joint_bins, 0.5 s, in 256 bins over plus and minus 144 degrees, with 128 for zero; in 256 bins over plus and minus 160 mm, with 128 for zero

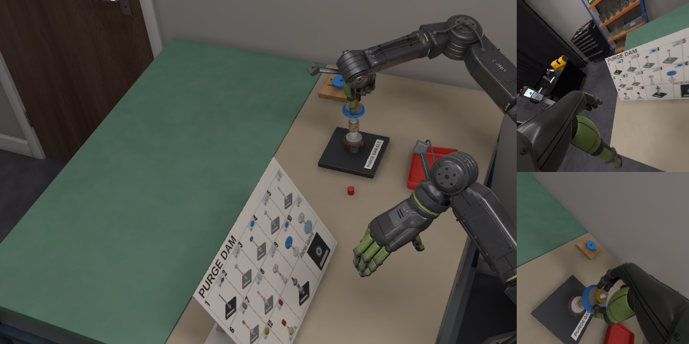R joints 142 68 -137 88 77 -114 121, 394 -560 192, 0 1 -100, -42 -91 -1, 31, tips 15 24 125, 24 70 126, 6 70 125, -10 40 66, -22 39 60. L joints 114 21 -70 81 -104 103 -124, 525 75 364, 0 0 -100, -100 0 0, 96, tips 15 12 123, 21 -106 124, 4 -106 125, -13 -107 122, -28 -104 102. Torso joints 397. Base. Camera 838 887 1459, -8 -71 -70, -97 21 -10

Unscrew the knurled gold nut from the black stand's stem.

128 128 128 129 127 129 126 65 128 125 128 128 128 127 128 123 128 128 128 128 128 128 128 128 128 128 128 128 128 128 255 128 128 128 128 128 128 128 128 128 128 128 128 128 128 128 128 128 128 128
